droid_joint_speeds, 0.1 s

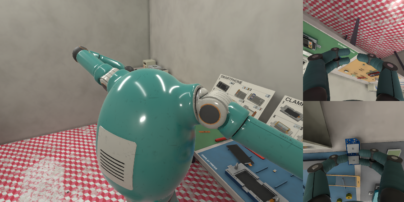R joints 5 68 29 54 58 -95 77, 238 -763 22, -2 1 -100, -50 -87 0, 22, tips 0 -20 129, 12 19 130, -12 19 130. L joints 39 109 -46 130 -100 44 141, 388 383 116, 37 -9 -92, -5 99 -12, 14, tips 0 16 129, 12 -15 131, -12 -15 131. Torso joints 472. Base. Camera -498 -380 626, 72 55 -42, 60 -80 -2

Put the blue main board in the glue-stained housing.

[-0.97, -0.35, 0.89, 1.42, 0.14, 0.13, 0.52, 0.85, 0.000, 0.000, 0.000, 0.000, 0.000, 0.000, 0.000, 0.000, 0.000, 0.00, 0.00, 0.00, -0.01, 0.01, 0.00, -0.01, 0.89, 0.000, 0.000, 0.000, 0.000, 0.000, 0.000, 0.000, 0.000, 0.000, 0.000, 0.000, 0.000, 0.00]
